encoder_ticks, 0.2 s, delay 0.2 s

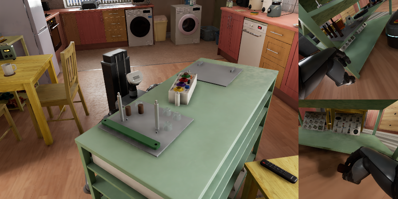R joints -41 43 17 83 125 -54 -62, 230 -478 69, 14 56 -82, 99 -3 15, 24, tips 17 26 123, 25 66 124, 6 66 124, -13 42 56. L joints -48 54 63 88 115 -95 -67, 182 644 356, 4 -19 -98, -85 51 -14, 43, tips 16 -17 124, 26 -76 125, 6 -76 124, -13 -40 66. Torso joints 51. Base. Camera 1159 -1085 1512, -57 66 -49, 77 63 -5
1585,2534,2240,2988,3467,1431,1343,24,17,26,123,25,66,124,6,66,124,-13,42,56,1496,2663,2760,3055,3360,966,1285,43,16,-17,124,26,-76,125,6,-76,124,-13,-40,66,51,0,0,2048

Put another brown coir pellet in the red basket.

1564,2540,2252,3017,3471,1435,1358,9,18,35,122,25,62,123,6,62,123,-13,42,56,1497,2663,2760,3054,3360,966,1285,43,16,-17,124,27,-76,125,6,-76,124,-13,-40,66,51,0,0,2048
